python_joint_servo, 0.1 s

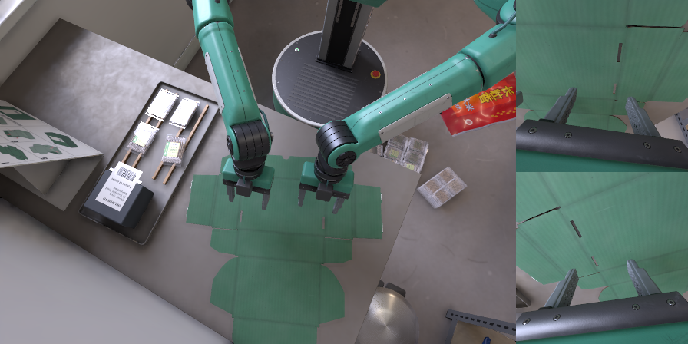R joints 100 1 -112 46 -81 63 -145, 840 -3 842, 38 6 -92, -17 99 -1, 75. L joints 112 20 -126 75 -83 58 -118, 781 162 842, 38 7 -92, -17 99 0, 75. Torso joints 464. Base. Camera 967 138 1588, -26 -19 -95, -41 91 -7
right.servo_j([1.739, 0.024, -1.952, 0.796, -1.414, 1.099, -2.529])
right.gripper.move(0.075)
left.servo_j([1.949, 0.358, -2.198, 1.308, -1.447, 1.011, -2.054])
left.gripper.move(0.075)
torso.move(0.464)
base.move(0.000, 0.000, 0.000)

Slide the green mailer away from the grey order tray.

right.servo_j([1.706, 0.006, -1.956, 0.758, -1.422, 1.078, -2.541])
left.servo_j([1.913, 0.353, -2.201, 1.284, -1.460, 0.988, -2.069])
